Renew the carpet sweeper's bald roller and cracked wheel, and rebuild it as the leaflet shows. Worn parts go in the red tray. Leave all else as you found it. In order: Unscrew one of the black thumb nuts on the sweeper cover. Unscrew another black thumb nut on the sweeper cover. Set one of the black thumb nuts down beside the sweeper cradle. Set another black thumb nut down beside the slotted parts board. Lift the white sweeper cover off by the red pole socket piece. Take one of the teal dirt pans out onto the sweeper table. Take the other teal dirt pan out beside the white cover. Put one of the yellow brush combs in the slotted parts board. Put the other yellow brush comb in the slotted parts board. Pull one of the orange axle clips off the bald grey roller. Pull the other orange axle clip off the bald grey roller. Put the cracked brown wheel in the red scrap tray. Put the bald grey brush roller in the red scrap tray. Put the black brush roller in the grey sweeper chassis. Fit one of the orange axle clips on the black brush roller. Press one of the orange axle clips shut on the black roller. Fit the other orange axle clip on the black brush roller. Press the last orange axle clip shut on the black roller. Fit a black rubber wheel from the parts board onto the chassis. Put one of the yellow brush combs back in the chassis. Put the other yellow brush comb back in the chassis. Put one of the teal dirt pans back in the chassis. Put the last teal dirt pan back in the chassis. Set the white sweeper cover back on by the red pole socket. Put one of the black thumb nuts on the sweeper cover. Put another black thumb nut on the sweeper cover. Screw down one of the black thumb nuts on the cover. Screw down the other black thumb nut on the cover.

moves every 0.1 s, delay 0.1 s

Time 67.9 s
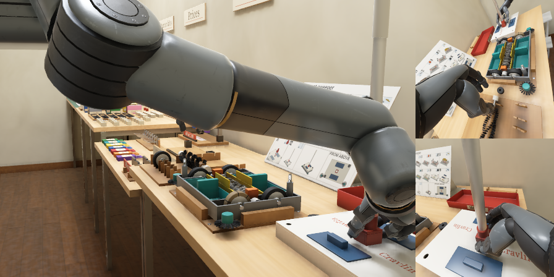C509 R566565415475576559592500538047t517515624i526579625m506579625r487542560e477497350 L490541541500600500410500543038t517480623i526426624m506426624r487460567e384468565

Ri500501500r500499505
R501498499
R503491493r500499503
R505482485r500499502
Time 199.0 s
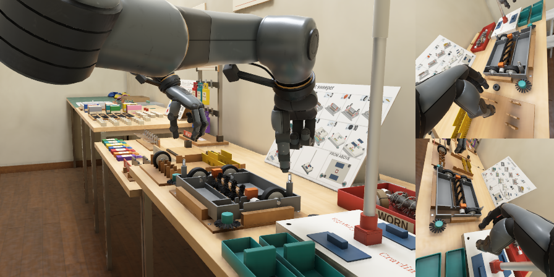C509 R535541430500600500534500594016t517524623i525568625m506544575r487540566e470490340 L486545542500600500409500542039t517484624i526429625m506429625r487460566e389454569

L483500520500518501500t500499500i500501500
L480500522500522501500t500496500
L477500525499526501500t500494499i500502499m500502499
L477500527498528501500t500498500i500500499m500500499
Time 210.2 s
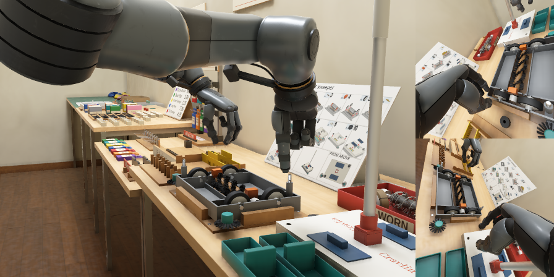C509 R535541430500600500534500594016t517524623i525568625m506544575r487540566e470491340 L509546529505600498404505528015t517469623i525437624m506437625r487460567e400481564

L496500552501481500500
L496500552500481500500
L496500552500480499500
L496500551501480499500
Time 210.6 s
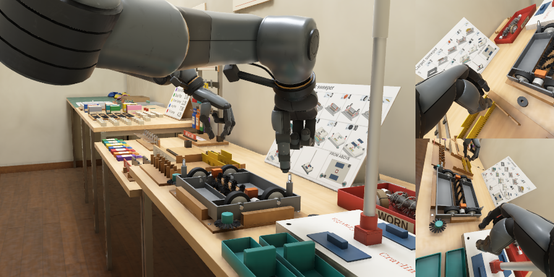C509 R535541430500600500534500594016t517524623i525568625m506544575r487540566e470491340 L507546552506600499400506499015t517469623i525437624m506437625r487460567e393479564

L495501550501481499500
L496508544500482499500
L497517536500485499500
L498522522501491500500
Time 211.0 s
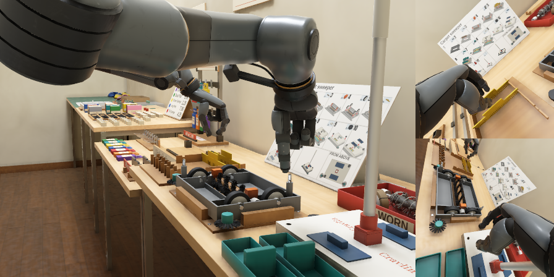C509 R535541430500600500534500594016t517524623i525568625m506544575r487540566e470491340 L505550571507600501404507473015t517469623i525437624m506437625r487460567e390482561

L499521509
L500513502
L501505500
hold
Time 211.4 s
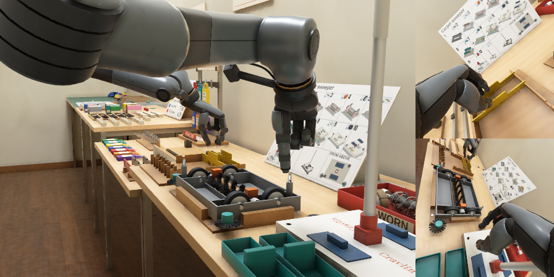C509 R535541430500600500534500594016t517524623i525568625m506544575r487540566e470491340 L505556574506600502405507470015t517469623i525437624m506437625r487460567e391486560

L500501499
hold
hold
hold
L498506499
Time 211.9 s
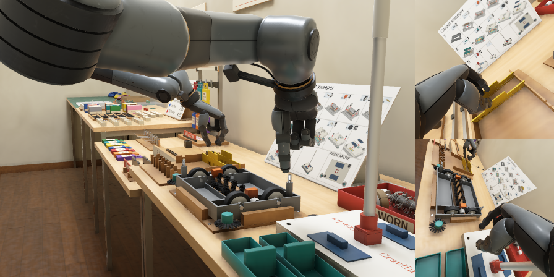C509 R535541430500600500534500594016t517524623i525568625m506544575r487540566e470491340 L505556573507600502405507470015t517469623i525437624m506437625r487460567e391486559

L497513498500501500500
L497517498
L499517499t500498500i500502500m500503500
L501513500t500496500i500504500m500505500
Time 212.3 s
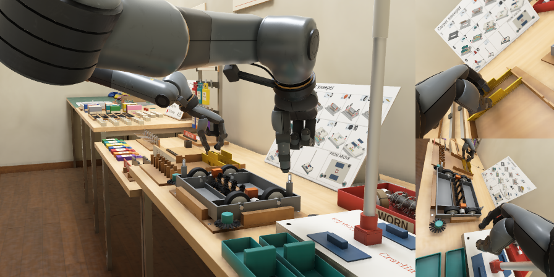C509 R535541430500600500534500594016t517524623i525568625m506544575r487540566e470491340 L504562573506600502404507471015t517469623i525437624m506437625r487460567e392490557

L501508500i500505500m500505500
Lt500496500i500505500m500505500
L500502500t500496500i500505500m500505500
Li500505500m500505500
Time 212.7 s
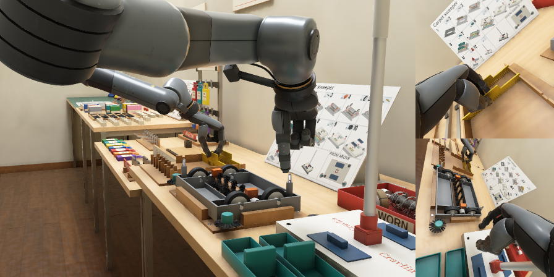C509 R535541430500600500534500594016t517524623i525568625m506544575r487540566e470491340 L504565573506600502404507471005t517465623i524443625m506443625r487460567e392491557

Lt500496500i500505500m500505500
Lt500501500i500502500m500501500
Lt500496499i500502499m500501499r500500499
L499499500t501492497i500503498m500503497r500500497
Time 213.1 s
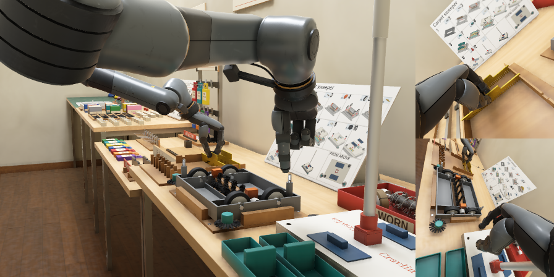C509 R535541430500600500534500594016t517524623i525568625m506544575r487540566e470491340 L504565573507600502404507471001t517464624i524446625m506447625r487460567e393491557

L499492500m500503498
L500484500t501492498i500504499m500504499r500500497
L500480500m500504499r500500497e497486508
L500478499r500500497
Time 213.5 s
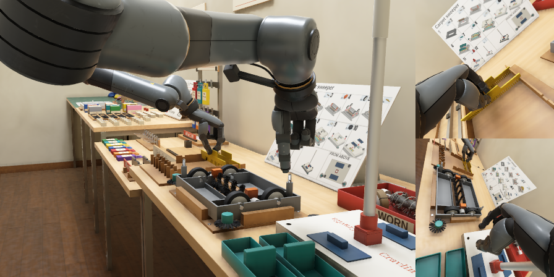C509 R535541430500600500534500594016t517524623i525568625m506544575r487540566e470491340 L504561573507600502405507471000t517462623i524446625m506447625r487460563e391488559

L500469496r500500497
L500464489
L501474473r500500497
L502488458
